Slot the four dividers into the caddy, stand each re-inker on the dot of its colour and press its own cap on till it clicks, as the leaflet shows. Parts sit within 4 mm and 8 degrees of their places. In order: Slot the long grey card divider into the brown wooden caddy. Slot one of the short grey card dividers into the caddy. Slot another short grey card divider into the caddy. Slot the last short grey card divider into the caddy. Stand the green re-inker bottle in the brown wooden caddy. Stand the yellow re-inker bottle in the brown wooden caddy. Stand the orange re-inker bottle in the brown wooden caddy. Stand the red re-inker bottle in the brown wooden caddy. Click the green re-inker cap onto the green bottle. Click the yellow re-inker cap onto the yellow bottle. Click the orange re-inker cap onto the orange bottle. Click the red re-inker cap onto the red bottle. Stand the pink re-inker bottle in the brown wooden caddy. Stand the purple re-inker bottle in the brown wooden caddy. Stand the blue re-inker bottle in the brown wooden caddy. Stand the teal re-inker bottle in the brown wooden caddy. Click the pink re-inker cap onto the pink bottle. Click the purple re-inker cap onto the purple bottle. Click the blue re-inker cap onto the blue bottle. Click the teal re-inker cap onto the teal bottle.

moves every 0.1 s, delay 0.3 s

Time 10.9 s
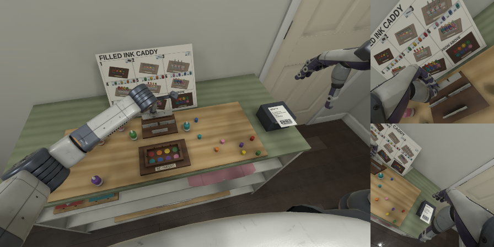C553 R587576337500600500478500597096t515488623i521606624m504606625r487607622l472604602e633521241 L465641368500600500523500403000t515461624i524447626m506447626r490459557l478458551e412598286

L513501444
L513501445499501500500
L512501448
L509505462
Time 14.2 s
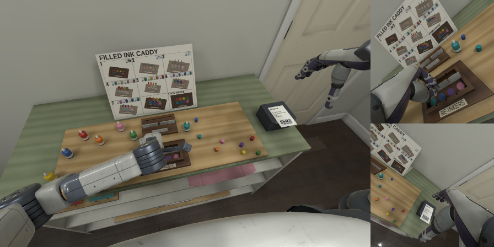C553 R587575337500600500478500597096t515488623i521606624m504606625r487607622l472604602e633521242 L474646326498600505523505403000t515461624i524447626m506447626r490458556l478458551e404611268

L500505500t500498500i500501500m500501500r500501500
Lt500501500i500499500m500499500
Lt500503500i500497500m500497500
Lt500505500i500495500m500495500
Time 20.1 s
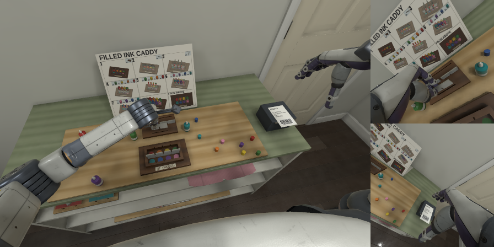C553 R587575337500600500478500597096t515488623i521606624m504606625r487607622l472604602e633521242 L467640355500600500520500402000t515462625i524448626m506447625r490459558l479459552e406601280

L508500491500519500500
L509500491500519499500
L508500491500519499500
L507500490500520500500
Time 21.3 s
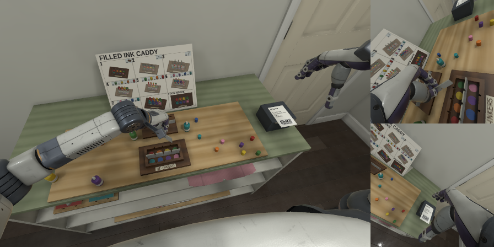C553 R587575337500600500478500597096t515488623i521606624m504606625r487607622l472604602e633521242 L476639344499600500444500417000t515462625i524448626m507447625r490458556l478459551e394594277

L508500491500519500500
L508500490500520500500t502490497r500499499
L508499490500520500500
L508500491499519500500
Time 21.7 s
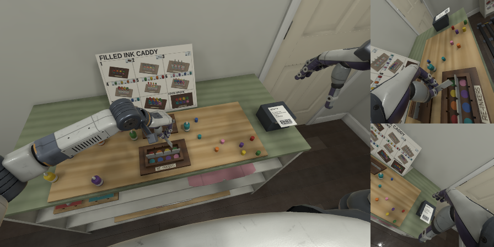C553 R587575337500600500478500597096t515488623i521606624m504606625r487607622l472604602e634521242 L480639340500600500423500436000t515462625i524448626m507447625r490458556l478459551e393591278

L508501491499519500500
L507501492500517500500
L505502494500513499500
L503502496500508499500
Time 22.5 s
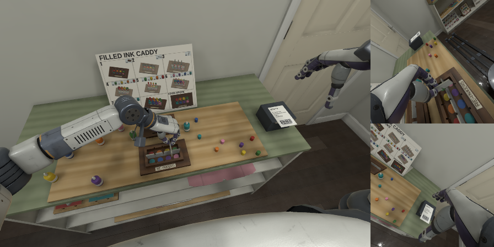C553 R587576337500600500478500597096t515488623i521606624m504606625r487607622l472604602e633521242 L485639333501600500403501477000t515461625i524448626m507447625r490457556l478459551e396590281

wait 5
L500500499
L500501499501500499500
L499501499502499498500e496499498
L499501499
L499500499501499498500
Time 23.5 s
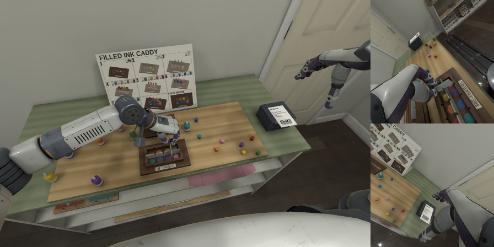C553 R587575337500600500478500597096t515488623i521606624m504606625r487607622l472604602e633521242 L485639333501600500403501477000t515461625i524448626m507447625r490457556l478459551e396590281

L500501499501499498500
L500504499
L500507499
L500510500
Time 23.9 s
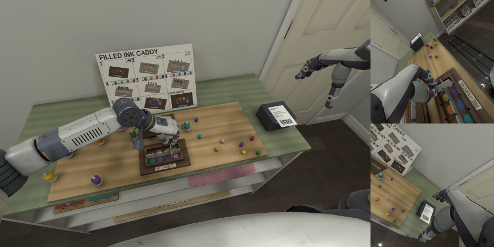C553 R587575337500600500478500597096t515488623i521606624m504606625r487607622l472604602e633521242 L485639333503600502403504476000t515461625i524448626m507447625r490457556l478459551e394589280

L500510500
L500508500
L500506500
hold
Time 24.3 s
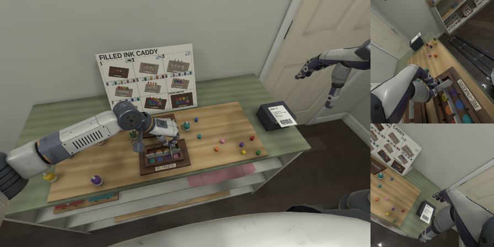C553 R587575337500600500478500597096t515488623i521606624m504606625r487607622l472604602e633521242 L485642333504600503403505476000t515461625i524448626m507447625r490457556l478459551e394591279

hold
L500501499
hold
hold
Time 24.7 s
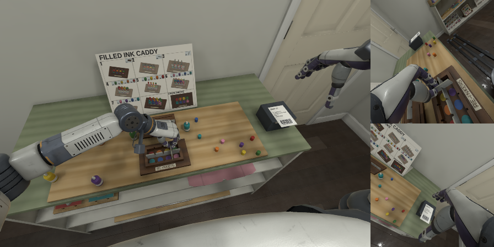C553 R587575337500600500478500597096t515488623i521606624m504606625r487607622l472604602e633521242 L485644333504600503403505476000t515461625i524448626m507447625r490457556l478459551e394592279

L500496499
L500491499t503490497
L500488500
L500488501
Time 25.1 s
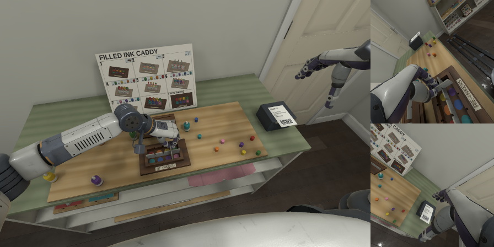C553 R587575337500600500478500597096t515488623i521606624m504606625r487607622l472604602e633521241 L485644333504600503403505476000t515461625i524448626m507447625r490457556l478459551e394592279

L500492501
L500496500
L500498500
hold
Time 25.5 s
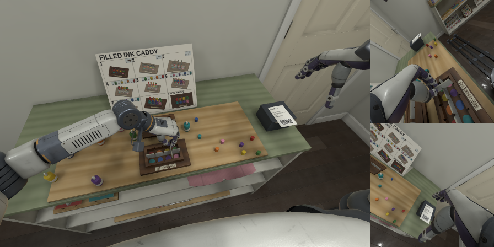C553 R587575337500600500478500597096t515488623i521606624m504606625r487607622l472604602e633521242 L485640333504600503403505476000t516461625i525448626m507447625r490457556l478459551e394590279

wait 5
L500501500501500500500
L501503500502500500500
L500506500
L500509500
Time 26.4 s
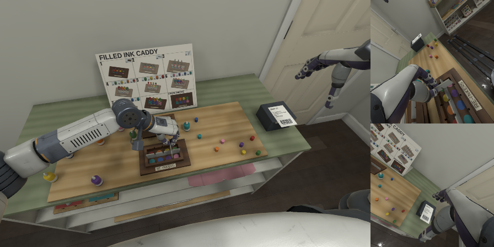C553 R587575337500600500478500597096t515488623i521606624m504606625r487607622l472604602e633521242 L485639333504600503403505476000t516461625i525448626m507447625r490457556l478459551e394590279

L500510500
L500509500
L500506500
L500505500
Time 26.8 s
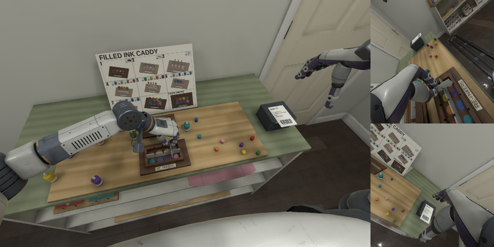C553 R587575337500600500478500597096t515488623i521606624m504606625r487607622l472604602e633521242 L485641333504600505403505476000t516461625i525448626m507447625r490457556l478459551e394591279

hold
L500502500
hold
hold
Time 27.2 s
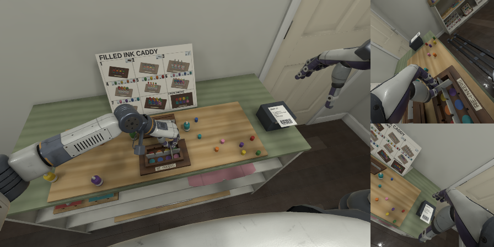C553 R587575337500600500478500597096t515488623i521606624m504606625r487607622l472604602e633521242 L485644333504600505403505476000t516461625i525448626m507447625r490457556l478459551e394592278

hold
L500503500
L500506500
L500509499
L500508500t501492497i499504499m499504498
L500505500t500497499i500501499m500501499
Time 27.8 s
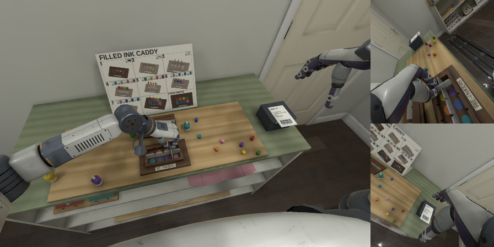C553 R587575337500600500478500597096t515488623i521606624m504606625r487607622l472604602e633521242 L485645333504600505403505476000t516461625i525448626m507447625r490457556l478459551e394593278

Lt500501500i500499500m500499500
Lt500503500i500497500m500497500
Lt500505500i500495500m500495500
hold
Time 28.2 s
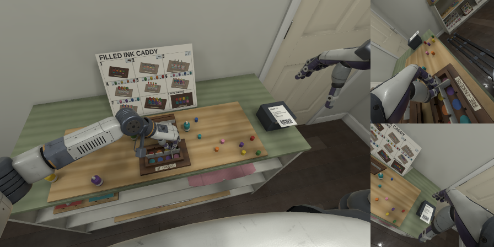C553 R587575337500600500478500597096t515488623i521606624m504606625r487607622l472604602e633521242 L485648333504600505403505476000t516462624i525448626m506447625r490457556l478459551e395594278

Lt500501500i500495500r500502502l500501502
Li499497500r500503503l500501504
hold
Li499500500r500500505l501501504
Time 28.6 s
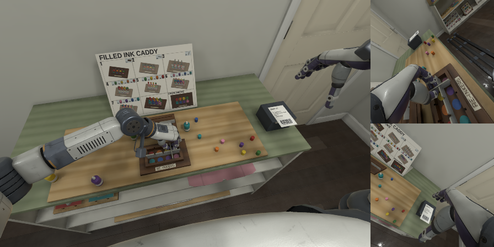C553 R587575337500600500478500597096t515488623i521606624m504606625r487607622l472604602e633521242 L485648333504600505403505476008t515466625i525443626m506443625r490457556l478459551e395594278

Lr500500505l501501504
Ll501501503
L500498500l500500502
L500490500r500500502l500500501
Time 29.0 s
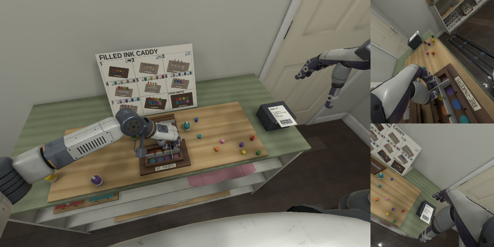C553 R587575337500600500478500597096t515488623i521606624m504606625r487607622l472604602e633521242 L485648333504600505403505476010t516466625i524441626m506442625r490460560l478460555e395594278

L500480502500498501500t499505500i500495500m500494500r500500502l500500501
L499477506500492501500r500500502
L497481511500486500500
L496489514499482500500t500502500
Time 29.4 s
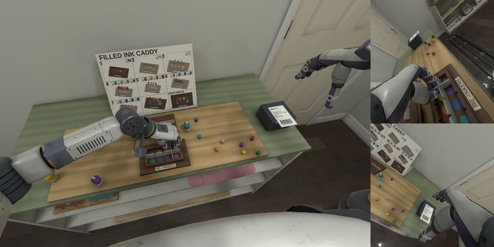C553 R587575337500600500478500597096t515488623i521606624m504606625r487607622l472604602e633521242 L485647333504600505403505476009t516466625i524441626m506442625r490460564l478461559e395593278

L495496515499481500500
L496500515499481500500e502501501
L496502515500481500500
L496501516500480501500
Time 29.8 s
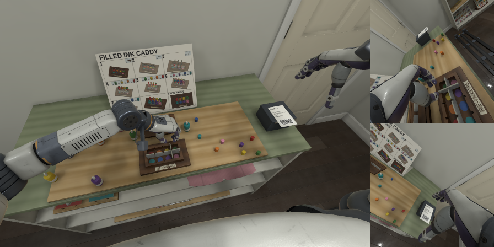C553 R587575337500600500478500597096t515488623i521606624m504606625r487607622l472604602e633521242 L484639336502600505408504460019t515470625i524436626m506436625r490460566l478461559e394591279

L496501515500480501500
L496501515500480500500
L496502515499480500500
L495501515499481500500
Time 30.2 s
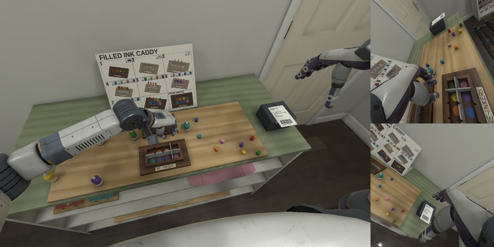C553 R587575337500600500478500597096t515488623i521606624m504606625r487607622l472604602e633521242 L482640343501600504422503437020t515471625i524436626m506436625r490460566l479461559e395592279

L495501516500480501500
L495502515500480501500
L496501515500481500500
L496501515499481500500
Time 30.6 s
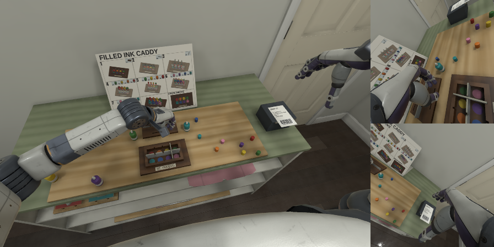C553 R587575337500600500478500597096t515488623i521606624m504606625r487607622l472604602e633521242 L480640349500600503443502418020t515471625i524436626m506436625r490460566l479461559e399595279

L496501515499480500500
L496501515499480500500e515502507
L495501515500481500500e514501507
L495501515500481500500
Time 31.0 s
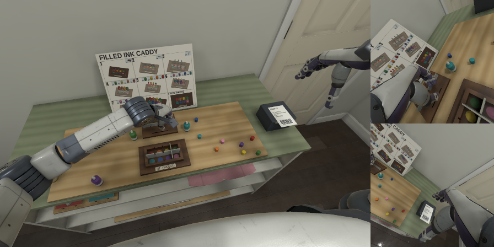C553 R587575337500600500478500597096t515488623i521606624m504606625r487607622l472604602e633521242 L478640355499600502467502406020t515471625i524436626m506436625r490460566l479461559e404598281

L496502515500480500500
L496502515499480500500
L496503514499482500500
L497508511500486500500
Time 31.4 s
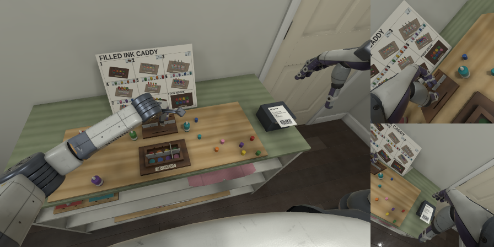C553 R587576337500600500478500597096t515488623i521606624m504606625r487607622l472604602e633521242 L476641361499600501494501400020t515471625i524436626m506436625r490460566l479461559e410600284

L498513507500491500500
L498512503
L499506501
L500502500
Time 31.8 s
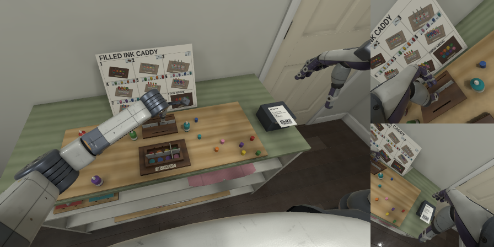C553 R587576337500600500478500597096t515488623i521606624m504606625r487607622l472604602e633521242 L475643366500600500519500402020t515471625i524436626m506436625r490460566l479461559e417601286

L500501500
hold
hold
hold
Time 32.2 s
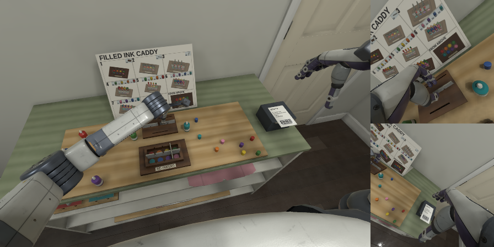C553 R587575337500600500478500597096t515488623i521606624m504606625r487607622l472604602e634521242 L474646367500600500522500402020t515471625i524436626m506436625r490460566l479461559e418602286

L500505500501499500500
L500510499
L500514499
L500513500
L500508500
hold
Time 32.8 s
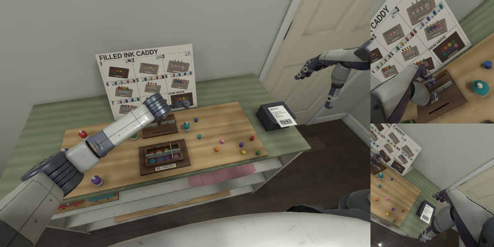C553 R587575337500600500478500597096t515488623i521606624m504606625r487607622l472604602e633521242 L474648367500600500523500403020t515471625i524436626m506436625r490460566l479461559e419603285

hold
Lt500494500i500506500m500505500
hold
Lt500494500i500507499
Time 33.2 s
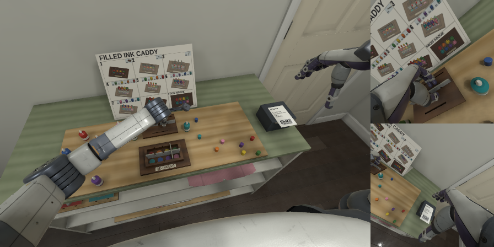C553 R587575337500600500478500597096t515488623i521606624m504606625r487607622l472604602e633521242 L474651367500600500523500403020t515471625i524436626m506436625r490460566l479461559e419604285

Lt500495500i500507499m500505500
Lt500495500i500506500m500505500
Lt500495500m500505500
Lt500495500i500503500m500505500
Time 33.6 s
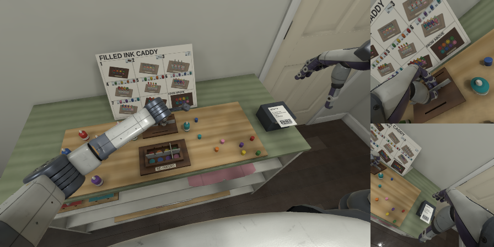C553 R587575337500600500478500597096t515488623i521606624m504606625r487607622l472604602e633521242 L474651367500600501523501403008t515465625i524443625m506441625r490460566l479461559e419604285

Lt500498499i500502499m500503500
Lt500494498i499504499m500501499
Lt501489496i498506498m499502498r500500497l500500497
L500500500l501500497
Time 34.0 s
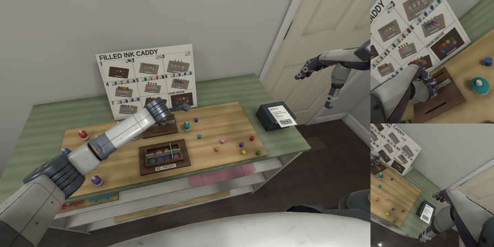C553 R587575337500600500478500597096t515488623i521606624m504606625r487607622l472604602e633521242 L474651367500600501523501403000t515461625i524446626m507446626r490460566l479461559e419604285

L500495500m499504499r500500497
L500489500i499506498m500504498r500500497l501499498e497494504
L500485500l501499498
L500484500
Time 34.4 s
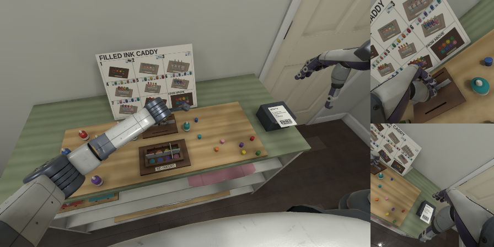C553 R587576337500600500478500597096t515488623i521606624m504606625r487607622l472604602e633521242 L474651367500600500523500403000t515460625i524447626m506446625r490460563l479461557e419604285

L500490500r500500497l500500498
L500495500
hold
Lr500499498l500499498
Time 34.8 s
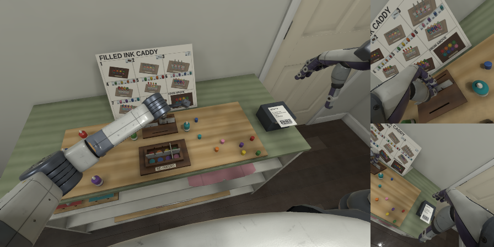C553 R587575337500600500478500597096t515488623i521606624m504606625r487607622l472604602e633521242 L474646367500600501523501403000t515460625i524447626m506446625r490460561l479460555e418602286

hold
L500495500
L500485500500501500500r499499499l500499499
L501481496500505500500
L501486490500512500500
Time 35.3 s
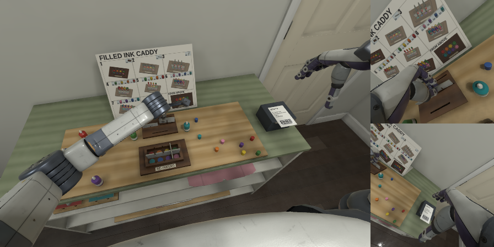C553 R587575337500600500478500597096t515488623i521606624m504606625r487607622l472604602e633521242 L474645367500600500523501403000t515460625i524447626m506446625r490459557l479459552e418602286

L500494486499517500500r500498499
L500498484499519500500
L501500485500519500500e479496492
L501501484500520500500
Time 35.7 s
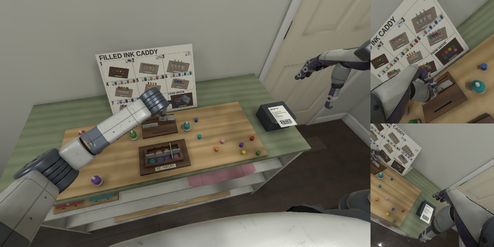C553 R587576337500600500478500597096t515488623i521606624m504606625r487607622l472604602e633521241 L475639365500600501515501401000t515460625i524447626m506446625r490459557l478458551e415600286

L501500484500520500500
L501500484500519500500
L501500485500519500500
L501500485499520500500
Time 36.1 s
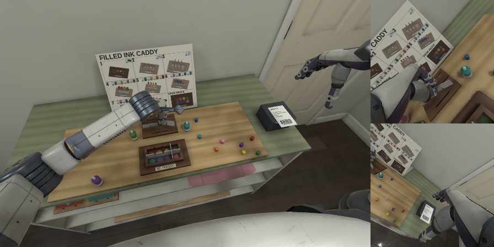C553 R587575337500600500478500597096t515488623i521606624m504606625r487607622l472604602e633521242 L475639359499600501488500401000t515460625i524447626m506446625r490457556l478458551e407599283

L501500485499520499500
L501500484499519499500
L501500484500519500500
L501500485500520500500
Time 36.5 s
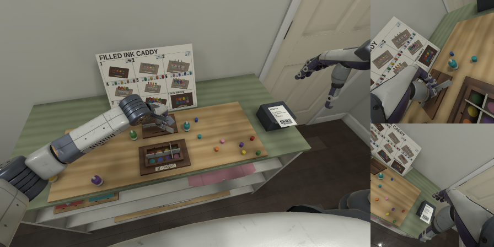C553 R587575337500600500478500597096t515488623i521606624m504606625r487607622l472604602e633521242 L475639353499600501462500408000t515460625i524447626m506446625r490457556l478458551e400597280

L501500485500520500500
L501500484500519500500
L501500484499519500500e490490499
L501500485499520500500
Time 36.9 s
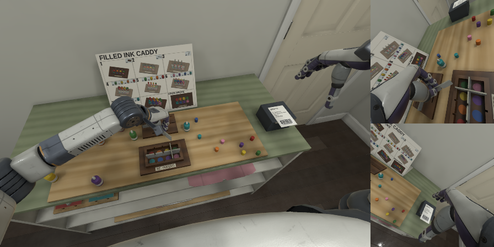C553 R587575337500600500478500597096t515488623i521606624m504606625r487607622l472604602e633521242 L476639346499600501438500421000t515460625i524447626m506446625r490457556l478458551e395595277

L500500485499520500500
L501500485500519499500
L501500485500519499500
L501500485500519500500
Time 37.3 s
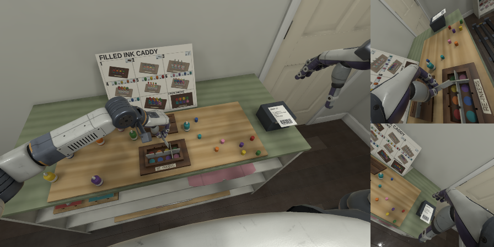C553 R587575337500600500478500597096t515488623i521606624m504606625r487607622l472604602e633521242 L476639340499600500419499441000t515460625i524447626m506446625r490457556l478458551e391591277

L501501486499517500500
L501502490499513500500
L500503494499508500500
L500502497
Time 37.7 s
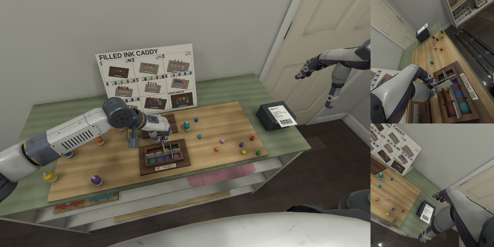C553 R587575337500600500478500597096t515488623i521606624m504606625r487607622l472604602e633521242 L477639334500600501406500465000t515460625i524447626m506446625r490457556l478458551e390589276

L500501499500501500500t502490497i498506498
hold
hold
hold
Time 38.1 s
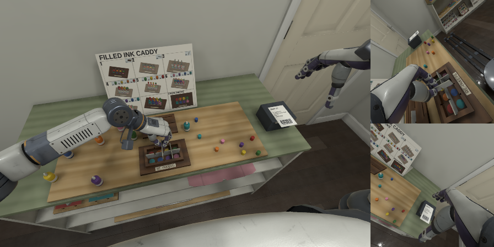C553 R587575337500600500478500597096t515488623i521606624m504606625r487607622l472604602e633521242 L477639331500600500403500477000t515460625i524447626m506446625r490457556l478458551e390589276

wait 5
L500500500499499499500
L500500500499498499500
L499501500499498498500
hold
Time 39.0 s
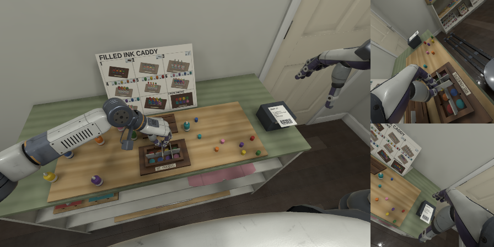C553 R587575337500600500478500597096t515488623i521606624m504606625r487607622l472604602e633521242 L477639331500600500403500477000t515461625i524447626m506446625r490457556l478458551e390589276

L500501500499498499500
L500500500499498499500
L500501500499498498500
hold
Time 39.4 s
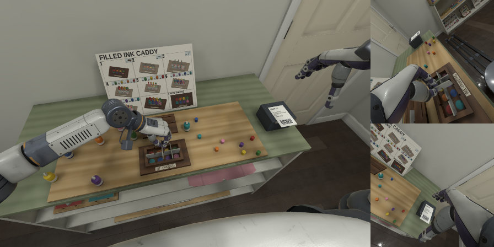C553 R587575337500600500478500597096t515488623i521606624m504606625r487607622l472604602e633521242 L477640331502600499403502475000t515461625i524447626m506446625r490457556l478458551e390590275

L500502500500499499500
L500505500500499499500
L500508500
L499510500
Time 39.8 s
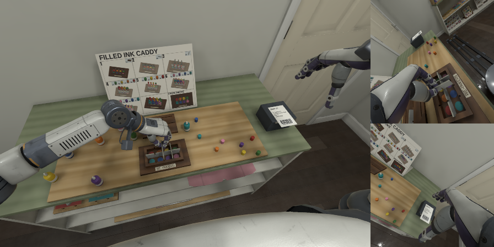C553 R587575337500600500478500597096t515488623i521606624m504606625r487607622l472604602e633521242 L477640331504600498404503472000t515461625i524447626m506446625r490457556l478458551e389590275

L500509500
L500507500
L500505500
L500503500
